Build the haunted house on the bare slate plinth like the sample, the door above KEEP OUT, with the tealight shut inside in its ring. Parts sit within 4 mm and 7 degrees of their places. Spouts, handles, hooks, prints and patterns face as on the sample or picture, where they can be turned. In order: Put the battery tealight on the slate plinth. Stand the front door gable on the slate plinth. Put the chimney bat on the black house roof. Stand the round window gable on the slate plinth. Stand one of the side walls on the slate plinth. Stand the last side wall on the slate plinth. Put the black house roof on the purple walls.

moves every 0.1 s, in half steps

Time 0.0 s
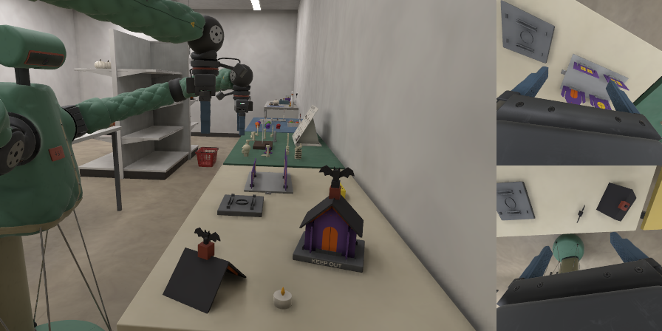C513 R476531465500600500510500401110e380457383 L494551592500600500490500599110e411512687

R498496502 L498498502
B500500506
B500500520
B500500538
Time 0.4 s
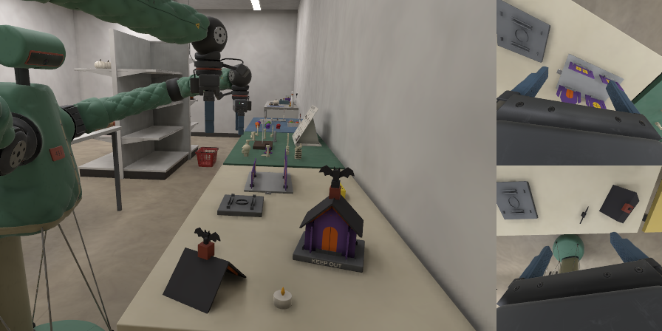C513 R478531471500600500514500401110e384457384 L492551599500600500486499599110e408512689

B500500553
B500500562
B500500564
B500500559
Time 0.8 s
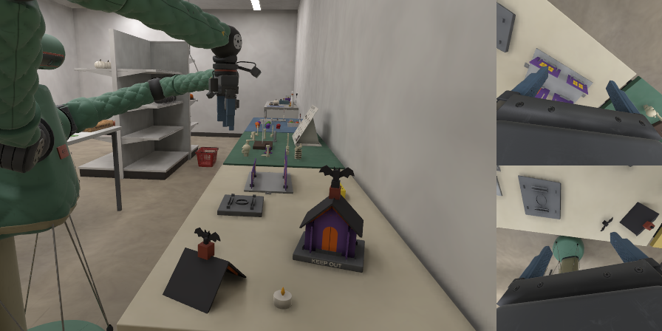C513 R486531502500600500531500405110e407457399 L478552630500600500469500595110e380512704

R496498496 B500500546
B500500530
hold
hold
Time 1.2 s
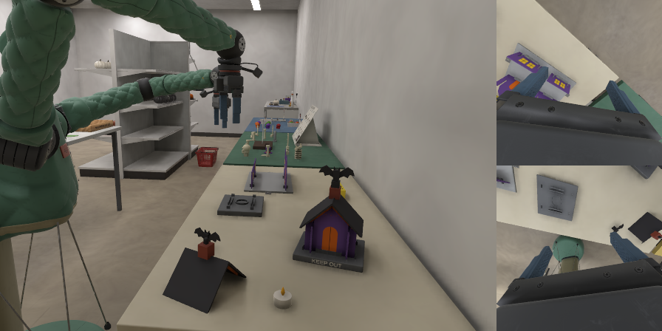C513 R488531514500600500537500407110e418457408 L470551642500600500463500593110e365512709

hold
R504510480500504500460 L484498480500500500460
R510522459500510500460 L468498460500500500460
R517536431500516500460 L451498434500500500460
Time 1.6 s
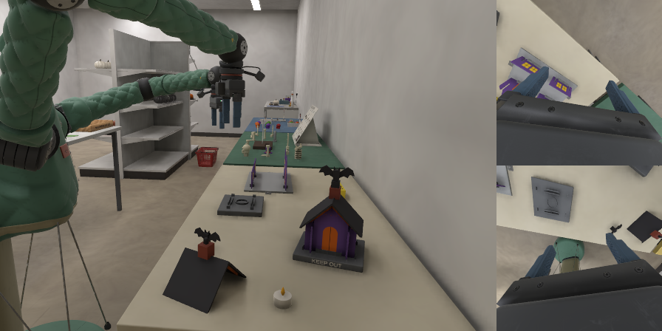C513 R489534510500600500535500406095e418459406 L468552638500600500463500593109e365512709

R524546410500520500465 L441498415500500500460
R529554400500522500500 L434498405500500500460e513490489
R529556398500522500500 L435498407500500500460e518486486
R528554402498522498500 L445498426500500500478e517490488
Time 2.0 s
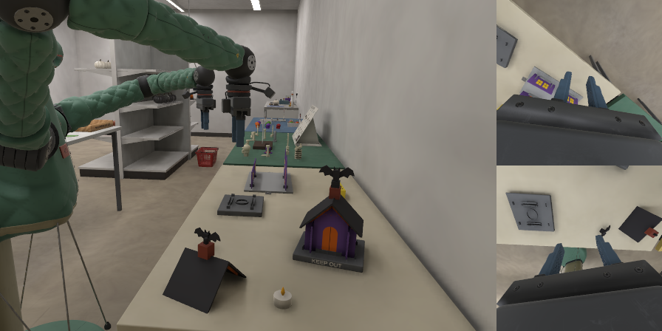C513 R496546488499600501518501402060e415469393 L454552617500600501463499593026e366509708

R528552406498522498500 L459498449e517498490
R528552408498522500500 L476498475e511498493
R528554404498522500500 Le511504495
R526554402500522500500 L498498500
